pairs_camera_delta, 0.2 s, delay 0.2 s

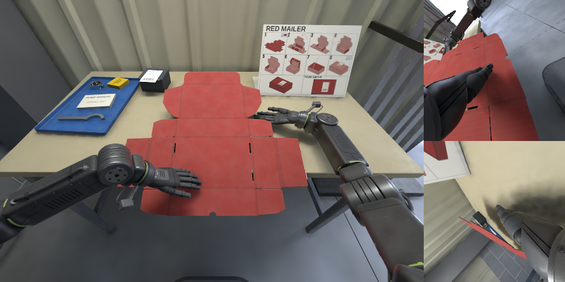R 216 -146 658, -74 -63 -21, -48 28 83, 26, tips 46 87 62, 22 122 80, 4 129 86, -14 119 85, -34 103 71. L -122 162 523, -5 69 72, -95 19 -25, 26, tips 47 -87 62, 22 -121 81, 4 -130 84, -14 -123 80, -34 -104 70. Base. Head 0 47. Camera 1259, 0 -68 -73

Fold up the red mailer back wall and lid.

R: position x=-42 y=-16 z=+14 rotation rx=-0.7 ry=-0.1 rz=+0.0 grip=-1 thumb thumb_x=+0 thumb_y=+0 thumb_z=+0 index index_x=+0 index_y=+1 index_z=-1 middle middle_x=+0 middle_y=+0 middle_z=+0 ring ring_x=-1 ring_y=+2 ring_z=-3 little little_x=+0 little_y=+0 little_z=+0 | L: position x=+0 y=-7 z=-9 rotation rx=-0.1 ry=-0.7 rz=-0.7 grip=-1 thumb thumb_x=+0 thumb_y=+0 thumb_z=+0 index index_x=+0 index_y=+0 index_z=+0 middle middle_x=-1 middle_y=+3 middle_z=+3 ring ring_x=-1 ring_y=+3 ring_z=+3 little little_x=+0 little_y=+0 little_z=+0 | base forward=+0 left=+0 turn_left=+0.0 | head pan=-0.1 tilt=+0.0
